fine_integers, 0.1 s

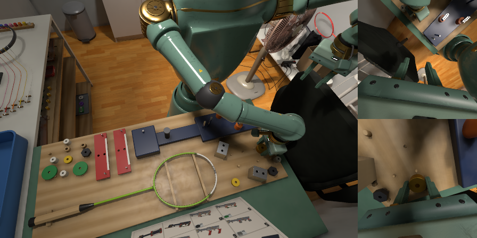R 518 102 28, 0 0 -100, -98 19 0, 41. L 402 218 302, 0 1 -100, -87 -50 -1, 42. Base. Camera 658 -339 733, -46 16 -87, 28 96 3
51775,10163,2755,19985,-24206,-17,4105,40244,21833,30242,-27152,15641,61,4226,0,0,0

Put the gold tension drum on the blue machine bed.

51673,9900,3897,19986,-24205,-18,3123,40243,21826,30244,-27148,15639,58,4226,0,-13,-3
